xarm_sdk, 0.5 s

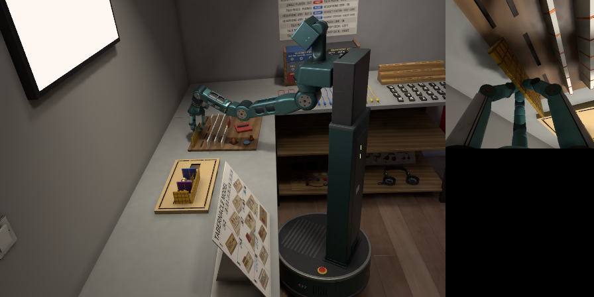R 723 97 71, 5 22 -98, -83 55 8, 3, tips 0 -7 151, 12 7 153, -6 4 152. Base. Camera -585 1521 992, 54 -69 -48, -82 -57 -11
arm.set_servo_cartesian([722.5, 96.6, 71.4, 175.4, 11.9, -124.7])
arm.set_gripper_position(15)
arm.move_thumb(0.0, -7.4, 150.8)
arm.move_index(12.2, 7.0, 152.5)
arm.move_middle(-6.4, 3.7, 151.9)
base.move(0.0, 0.0, 0.0)

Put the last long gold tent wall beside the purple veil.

arm.set_servo_cartesian([722.7, 96.6, 93.0, 175.4, 12.0, -124.7])
arm.set_gripper_position(0)
arm.move_thumb(0.0, 1.9, 146.1)
arm.move_index(-5.3, -3.6, 141.8)
arm.move_middle(8.9, -4.9, 141.5)
